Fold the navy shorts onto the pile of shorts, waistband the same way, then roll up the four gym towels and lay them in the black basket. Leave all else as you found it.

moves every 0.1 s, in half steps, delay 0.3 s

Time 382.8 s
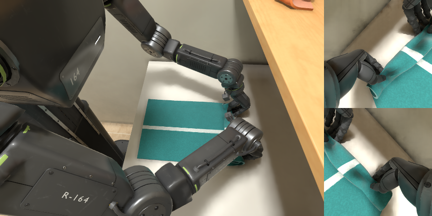C554 R565642305484598508599515506010t513520605i518543606m503543606r489538603l477540592e486582260 L569642344482598496405484527008t513480605i519458605m503460606r490461603l477460592e492586392

R495494496500502480500 L496492501496498481500t506459476i497523487m500514491
R493490497502504469500i496476485m500487492 L494488502492498469500
R490486497502504462500t506540476m501486492r501499499 L491486501490496463500t506460476
R489482498503504456500t506541476m501485492 L488482501488496457500t506460476i497525486
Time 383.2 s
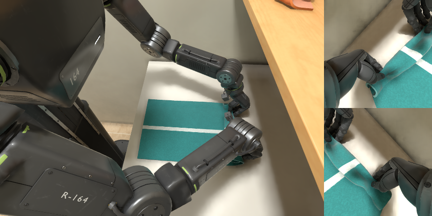C554 R565642305486599508599514506002t513526604i518540605m504541605r489539603l477540592e485583260 L569642344484599495405486527002t513474604i518458605m504460606r490461603l477460592e491587392

R487480499503504453500 L487480502487496455500t506460476
R486480501502504452500m502484491 L487478502489496454500
R483480500502504452500t506541475e436528494 L486478501489496454500t506460475i497526485
R483480500502504452500 L484480502488496452500
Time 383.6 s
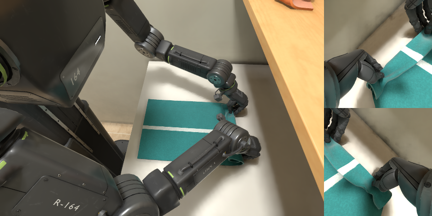C554 R565640305504600509600496504001t513528604i518541605m503542606r489540603l477540592e478587257 L569640344502600491404504526000t513472604i518458606m504460606r490461603l477461592e483590396

R481482501505504452500 L481482501488496452500
R481484501505504452500 L481484501486496453500
R478486501503504453500e427526533 L480484500487496455500
R477488502502504452500e433522534 L478488501489496454500
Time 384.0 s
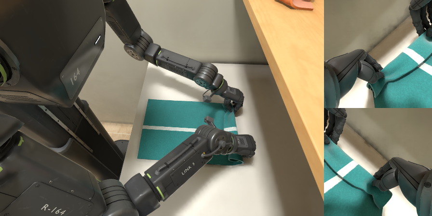C554 R564637305529595509596470502001t513529604i518541605m503542607r489540603l477540592e468591255 L568636344526595484407530523000t513472604i518458606m504460606r490461603l477461592e472593397

R474492502502504454500e442516529 L474492502489496454500
R470498502502504454500e457510516 L468498503490496455500
R464504504502502459500e471506501 L464502504489496461500
R462506505503502466500e481502491 L461508504492496469500
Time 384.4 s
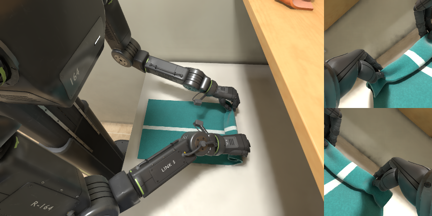C554 R562634305553584510585447499001t513529604i518542605m503543607r489541603l477539592e457595259 L566634344549584478417553518000t513471604i518457606m504460606r490461603l477461592e459596391

R460508507501500474500t506539476e485502489 L461510504494496477500
R462506505502500486500 L461510504
R462508505501500494500 L462508503
R462508505501500502500 L464508504501500502500
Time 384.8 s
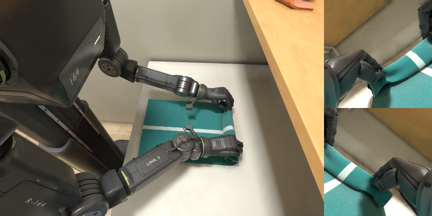C554 R557634305570571509571430497000t513530604i519542606m503543608r489541603l477539592e451597261 L562633345567570475430571513000t513471604i518457606m504459607r490460603l477461592e448598379

R464508504499500506500 L465508503501500504500
R468508503500498507500 L468508503503500508500
R472506503500498507500 L472508503503500508500
R480506502 L477506502502502506500
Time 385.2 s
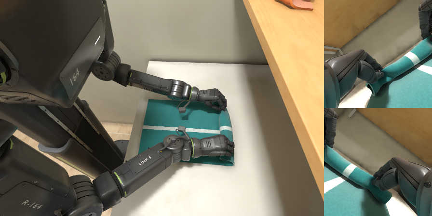C554 R551635306574567509567426496000t513530604i519542606m503543608r489541603l477539592e448597260 L556635345570566475434574511000t513471603i518457606m504459607r490460603l477461592e442597375

R484504502501500504500 L484504502501502504500
R491502501500500503500
hold
hold
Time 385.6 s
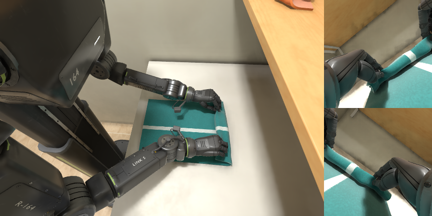C554 R547636307571569510570429497000t513530604i519542606m503543608r489541603l477539592e444597259 L551636346568570476431571512000t513471603i518457606m504459607r489460603l477461592e439597377

hold
R496502501500500503500 L496504501501500504500
R491506501500500507500 L491508501503500508500
R488510501500498510500 L488510501503500510500
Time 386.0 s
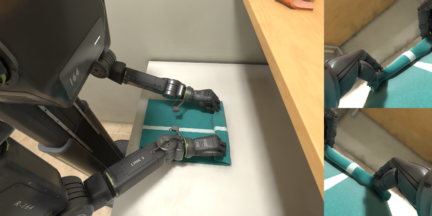C554 R546637307570570510571430497000t513529604i519542606m503543608r489540603l477539592e443597259 L550637346567570475430571513000t513471604i518457606m504459607r489460603l477461592e438597378

R488510501498498511500 L488510501503500510500
R491508501
R494504502499500506500
R496502501 L497502500501500502500
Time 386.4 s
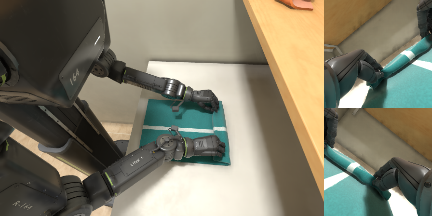C554 R545638307568573510574432497000t513529604i519542606m503543608r489540603l477539592e442597260 L549638346564573476428568514000t513471604i518457606m504459607r489460603l477461592e438596379

hold
hold
hold
R493500497499500516500t505536479i496478487m501486491r500500499l499502500e496498495 L493500500503502515500t505464480i497522488m501512493r500500499l499498500
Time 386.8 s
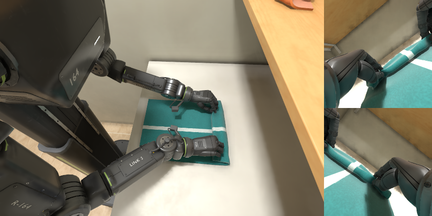C554 R544639307565575510576435498001t513529604i519542605m503543608r489540603l477539592e441598260 L549639346562575477426566514000t513471604i518457606m504459607r489460603l477461592e438596380

R487500499499498530500t502519492i499495497m500500497r499510501l497510501 L487500502507504530500t502481492i499507496m500498498r499490501l498491501
R481498501499496543500t500496500i499513500m500514498r500517500l498519501 L480498502510504542500t500504500i500488500m500484499r499483500l498481501
R479496505498494548500t500487501i500519501m500517498r501516499l500520500 L478498504512504548500t500513501i499482500m500481499r500483499l501478500
R484498505496494550500t500483501i499519499m500516498r501512498l501513499 L481498501514504549500t500517501i499481498m500483498r501487498e559486595
R488502504498494551500t500487501i499512499m500509499r501508499l501507499 L487500499514504549500t500513501i500487499r501492499l502493499e573484583
